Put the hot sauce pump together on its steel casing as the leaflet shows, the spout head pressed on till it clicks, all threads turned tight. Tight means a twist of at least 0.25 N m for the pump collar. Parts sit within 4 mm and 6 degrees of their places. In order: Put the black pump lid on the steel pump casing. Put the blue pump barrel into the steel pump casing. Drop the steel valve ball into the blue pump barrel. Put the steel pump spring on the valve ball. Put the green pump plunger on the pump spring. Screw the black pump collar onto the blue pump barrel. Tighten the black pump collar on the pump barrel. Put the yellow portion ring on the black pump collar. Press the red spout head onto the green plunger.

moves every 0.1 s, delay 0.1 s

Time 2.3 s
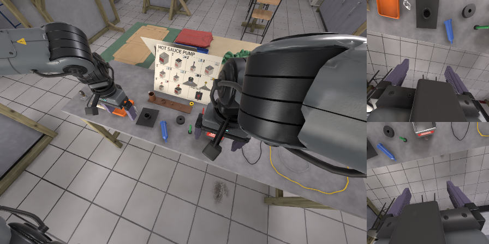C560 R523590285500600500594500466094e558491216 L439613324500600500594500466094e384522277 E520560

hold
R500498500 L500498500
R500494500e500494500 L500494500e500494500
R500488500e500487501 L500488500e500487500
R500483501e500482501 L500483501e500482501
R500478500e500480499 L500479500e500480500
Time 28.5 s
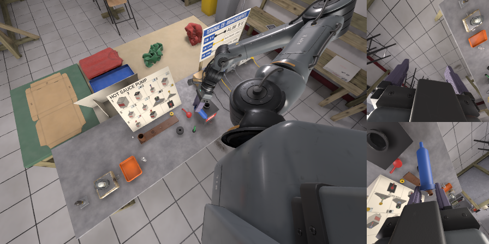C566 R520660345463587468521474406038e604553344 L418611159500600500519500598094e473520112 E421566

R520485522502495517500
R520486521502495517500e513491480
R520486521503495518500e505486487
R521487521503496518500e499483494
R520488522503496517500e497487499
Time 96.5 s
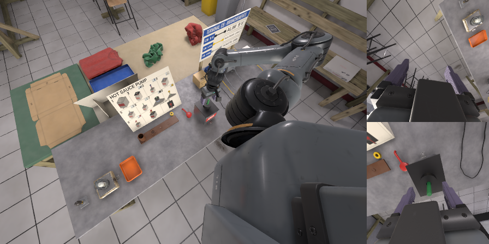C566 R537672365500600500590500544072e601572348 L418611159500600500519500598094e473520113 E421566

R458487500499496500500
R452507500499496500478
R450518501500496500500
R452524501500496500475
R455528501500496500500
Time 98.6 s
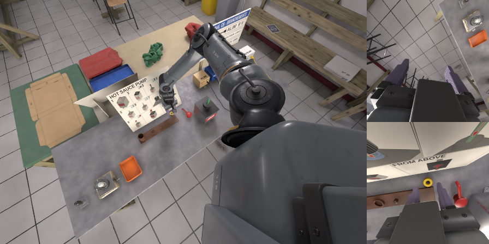C566 R478713366500600500581500558045e523584370 L418611159500600500519500598094e473520113 E421566

R501518500
R500520501e494515494
R500518500
R501515500
R500508500
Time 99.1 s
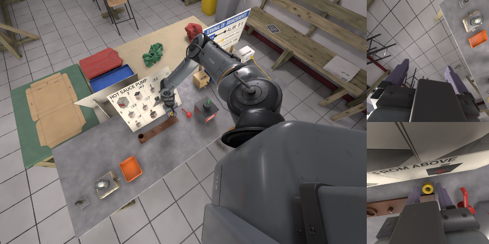C566 R478723366500600500581500558045e519591367 L418611159500600500519500598094e473520113 E421566

hold
hold
hold
R500500500500500501460
R500500500500500500460
R500500501500500500460
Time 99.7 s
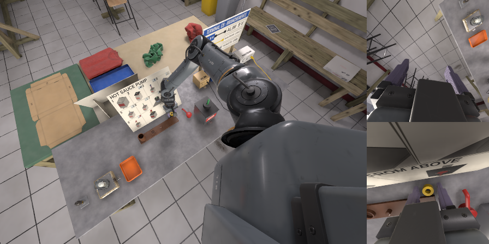C566 R478724366500600500581500558045e520592367 L418611159500600500519500598094e473520113 E421566

hold
R501500500500500500460
R500500500500500500471
R500499500
R501492500
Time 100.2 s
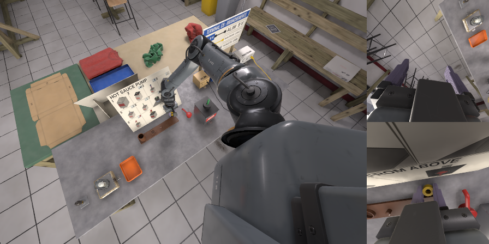C566 R478724366500600500581500558026e520592367 L418611159500600500519500598094e473520112 E421566

R503484500
R511475500500499500500
R522469499500498500500
R529465500500498500500
R532464500500497499500
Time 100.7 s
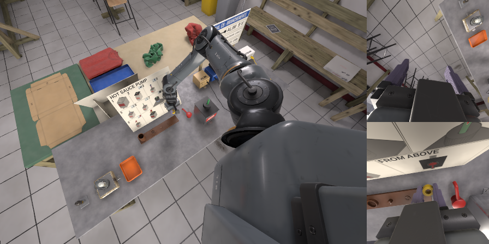C566 R485711366499600500580500560026e534581372 L418611159500600500519500598094e473520112 E421566

R533464499499497499500
R534464499499497500500
R536465500500497500500
R537467499500497500500
R538469499500497499500e550483490
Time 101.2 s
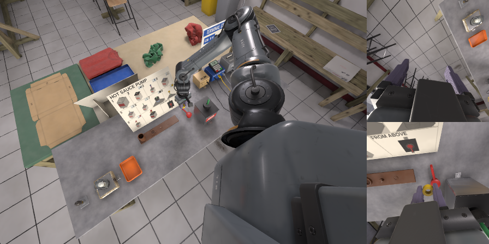C566 R504691366499600500577500564026e560569371 L418611159500600500519500598094e473520112 E421566

R539470500500497499500e551485484
R540471499499496500500
R541472499499496500500
R539474499500497499500
R535477500500497499500
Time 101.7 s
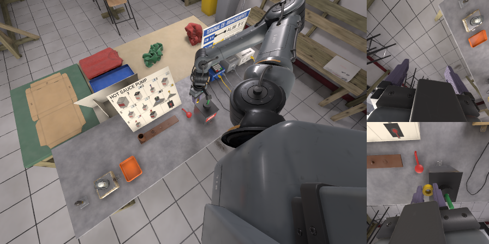C566 R526674366499600500572500569026e587559360 L418611159500600500519500598094e473520112 E421566

R526484500
R518490500500499500500e516495486
R508495500
R503498500
hold
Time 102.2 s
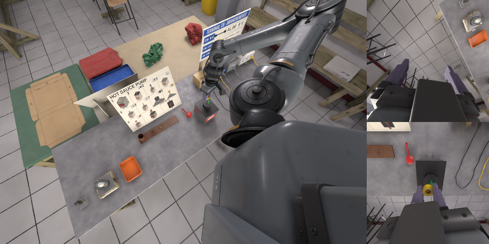C566 R536667365500600500570500571026e595555353 L418611159500600500519500598094e473520113 E421566

hold
hold
R505503499
R509506499
R509507499
R507509499
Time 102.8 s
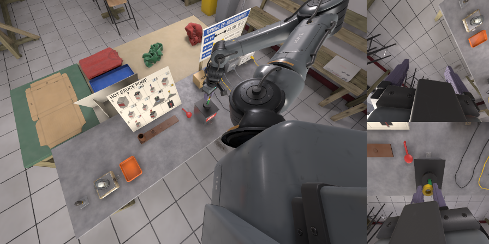C566 R539669365500600500570500571026e596554352 L418611159500600500519500598094e473520113 E421566

R503512499
R500516500
R499521500
R500524500
R500520500
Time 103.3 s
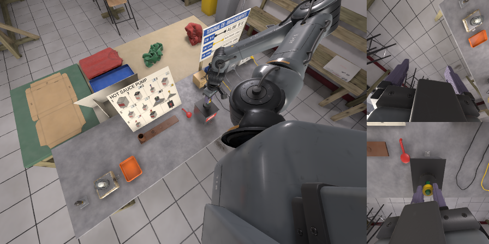C566 R540678365500600500570500571026e592558356 L418611159500600500519500598094e473520113 E421566

R500515501
R500508501e498506502
R500502500
hold
hold
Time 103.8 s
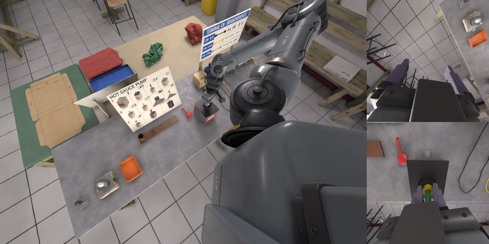C566 R540684365500600500570500571026e591560357 L418611159500600500519500598094e473520113 E421566

R500501499500500500519
hold
hold
hold
hold
hold
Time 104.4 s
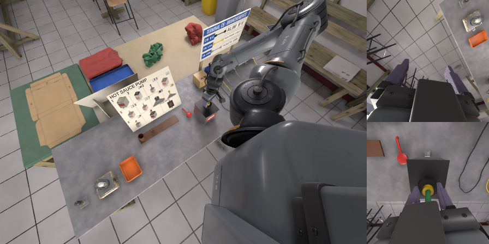C566 R540684365500600500570500571045e591560357 L418611159500600500519500598094e473520113 E421566

R500495500
R500488500
R499479500499499499500
R496468500499498499500
R490467500499495498503
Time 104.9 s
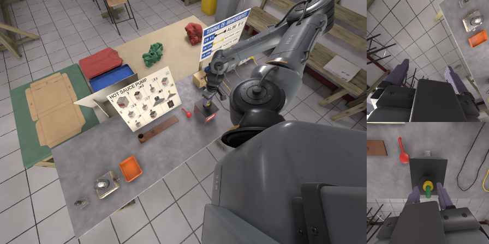C566 R539674365500600500569500572045e594556355 L418611159500600500519500598094e473520113 E421566

R481476499499490495500
R473488498498486494506
R471500497497484494500e466515524
R472507498497484493503
R471510498497485493500
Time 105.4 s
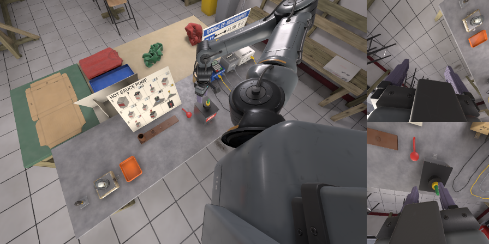C566 R526669364511599497548497588054e579560364 L418611159500600500519500598094e473520113 E421566

R471514498497485494503
R472518498496485494500
R475526498496486495500
R478535498497489496500
R486543499498493497500
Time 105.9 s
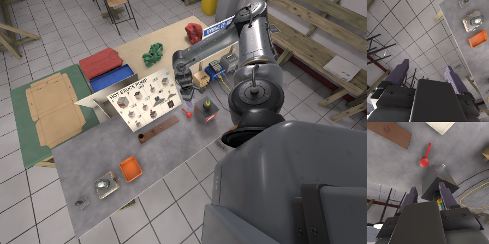C566 R511682363523597495524500597057e553571373 L418611159500600500519500598094e473520113 E421566

R493547500499496499500
R499547500500499500503
R500544500
R500536500
R500524500
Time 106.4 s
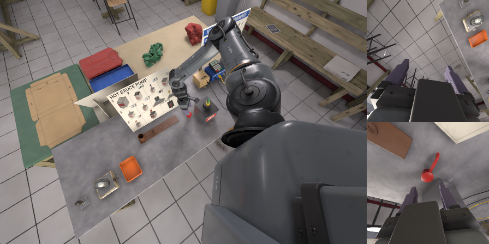C566 R509707363524597494521501598061e539582372 L418611159500600500519500598094e473520113 E421566

R501513500
R500506501
hold
hold
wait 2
R501506499
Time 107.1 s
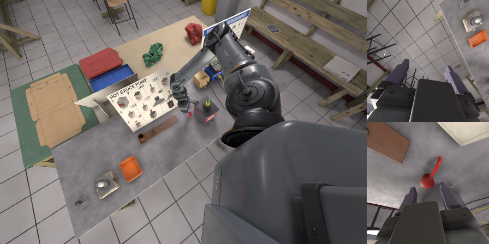C566 R509710363524597495521500598060e537584372 L418611159500600500519500598094e473520113 E421566

R503512499
R504517498e490507498
R504519499
R503518499
R505514499
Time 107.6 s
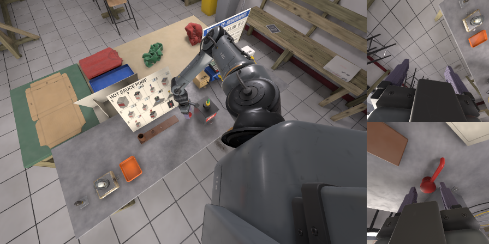C566 R511718362524597494521500598060e533588370 L418611159500600500519500598094e473520113 E421566

R502507500
hold
R500500500
hold
R500500500500500500460
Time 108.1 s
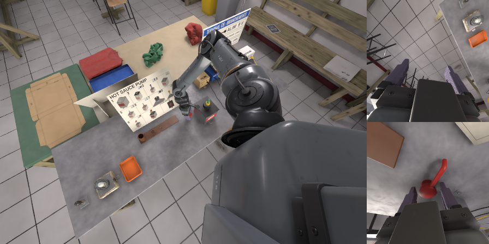C566 R512721362524597495521500598060e532589370 L418611159500600500519500598094e473520113 E421566

R500500500500500500460
R500500500500500500460
hold
hold
R500500500500500500460
R500500500500500500490
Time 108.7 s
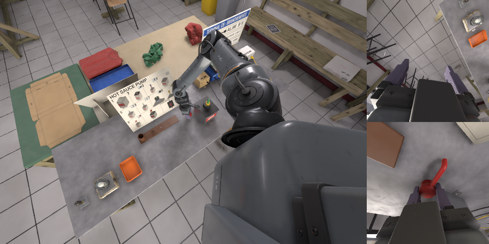C566 R512721362524597495521500598040e532589370 L418611159500600500519500598094e473520113 E421566

R500500500500500500490
R500499500500500500490
R500492500
R500482500
R500468501
R500458500
R500453500
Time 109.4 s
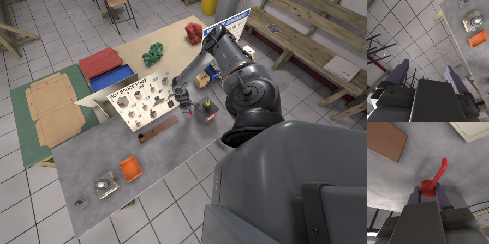C566 R512710362524597495521500598040e540581372 L418611159500600500519500598094e473520113 E421566

R501453500499497500500
R502460501498491501500
R503471501497486502500
R503481500497484503500
R503487501497483503500
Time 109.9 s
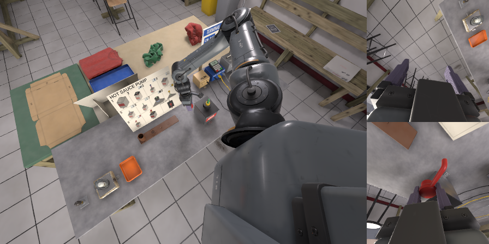C566 R513689362522598495505503600040e553572373 L418611159500600500519500598094e473520112 E421566

R503491501497482503500
R503493501497483503500
R504494501497483504500
R503495501498482504500
R503495501498482503500
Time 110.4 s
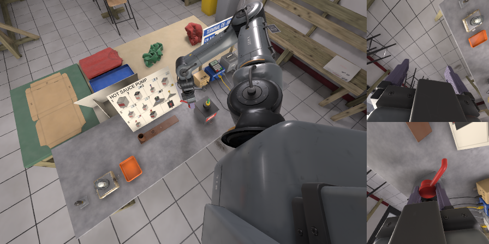C566 R515685363516599497471508595040e559568372 L418611159500600500519500598094e473520113 E421566

R503495501498483503500
R504495501498483503500
R503496501499482503500
R503495501499482504500
R503495501499483504500e515495496
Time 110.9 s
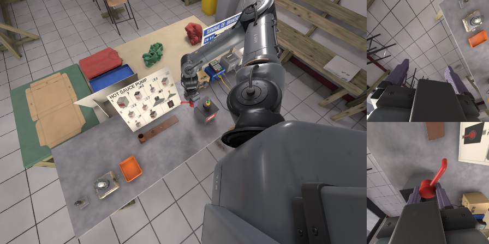C566 R516682363511599499440508580040e565564370 L418611159500600500519500598094e473520113 E421566

R504495502499483503500e513497496
R503495501499482503500
R503495501500482503500
R503496501500483503500
R503495501500483503500
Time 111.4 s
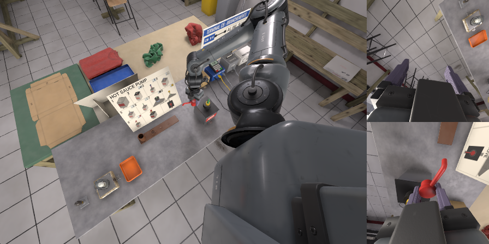C566 R518679364505600500416504555040e571562368 L418611159500600500519500598094e473520112 E421566

R503495501500482503500
R503495501500482502500
R503495501501482502500
R504495501501482503500
R504495501501483503500e511496494
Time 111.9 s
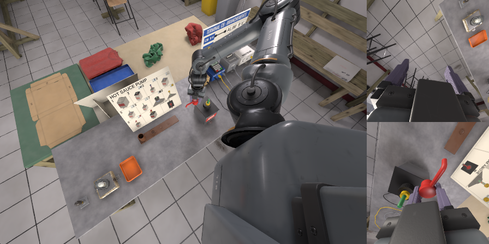C566 R520677365500600502403500522040e576558365 L418611159500600500519500598094e473520113 E421566

R503495501501483502500e512498494
R502495501501482502500e509495495
R503495501501482503500
R504495502502483503500
R504496501502483502500
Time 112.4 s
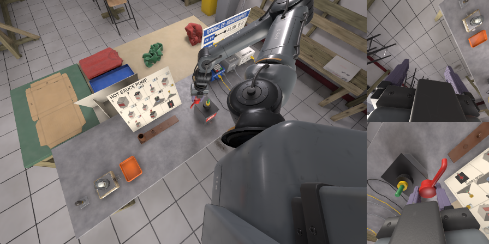C566 R522674365494600503401495488040e582554362 L418611159500600500519500598094e473520112 E421566

R503495501502482502500
R502495501502482502500
R503495501503482502500
R503495501503482502500e509495493
R504495502503483502500e511495492
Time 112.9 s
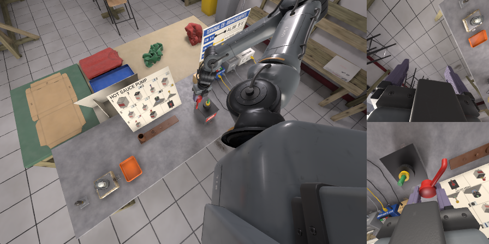C566 R523671366489599506411493455040e586551359 L418611159500600500519500598094e473520113 E421566

R503495501503483502500
R503495501503483502500
R503495501503482502500
R504495501503482502500
R503495501504483502500
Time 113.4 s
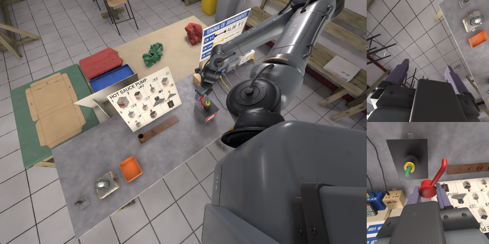C566 R525669367483598507432493427040e590546355 L418611159500600500519500598094e473520112 E421566

R503495501504483502500e508495492
R503495501504483501500e507495493
R503495501504483501500e507494493
R503496501504486501500
R502497501503490501500
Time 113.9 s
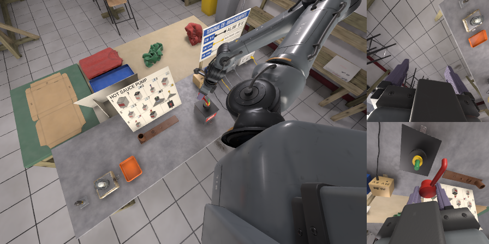C566 R527666367478597508459499409040e594543351 L418611159500600500519500598094e473520113 E421566

R501498500502494501500
hold
hold
hold
hold
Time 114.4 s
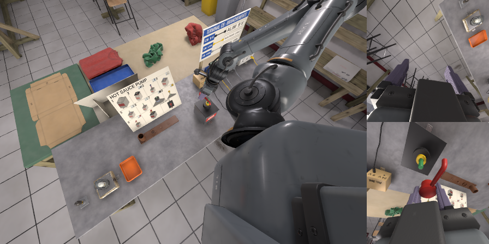C566 R527665367477597509466500406040e594542350 L418611159500600500519500598094e473520113 E421566

R507499499
R516498498
R524499496500499500500
R526500494
R519506496
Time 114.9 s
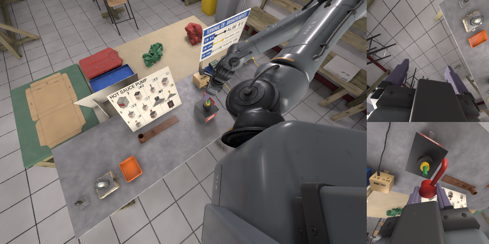C566 R537665365476597509467501406040e598538345 L418611159500600500519500598094e473520113 E421566

R508511499e502507501
R501511500e499509505
R500509500e498507505
R500508501
R500508501
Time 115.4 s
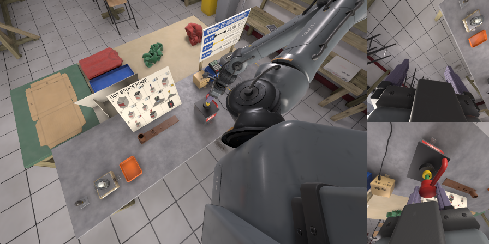C566 R539670365476597509467501406040e598541346 L418611159500600500519500598094e473520112 E421566

R500510500
R500510500
hold
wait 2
R500502499
R500500499500500499521
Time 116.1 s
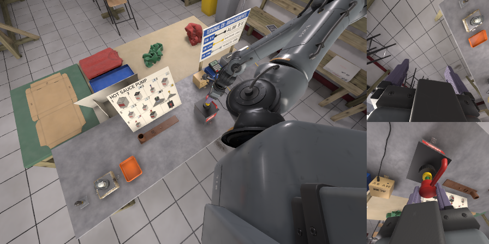C566 R539672365476597509467500406040e597543348 L418611159500600500519500598094e473520112 E421566

R500500500
hold
hold
hold
hold
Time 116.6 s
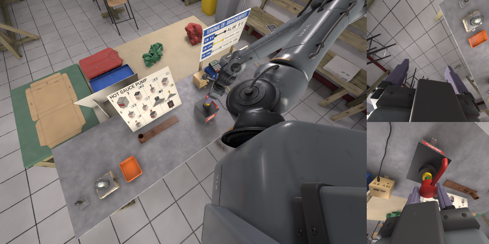C566 R539672365477597509467501406058e597543348 L418611159500600500519500598094e473520113 E421566

R500499500500500500503
R502492499
R504484499500500500509
R505472498e511481480
R505462498500500500515
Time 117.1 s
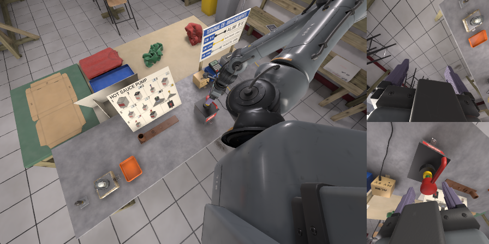C566 R540667365477597509467501406073e600537343 L418611159500600500519500598094e473520112 E421566

R504458499
R501459500500500500507
R500468499
R500480500e484470492
R499490500e477472501
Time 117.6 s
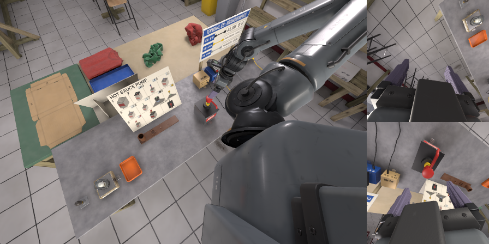C566 R541647364477597509467501406094e599521331 L418611159500600500519500598094e473520113 E421566

Re485485502
hold
R500500500
hold
hold
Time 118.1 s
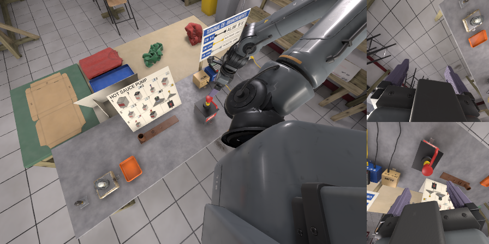C566 R541645365477597509467501406094e595517332 L418611159500600500519500598094e473520113 E421566

hold
hold
hold
hold
hold
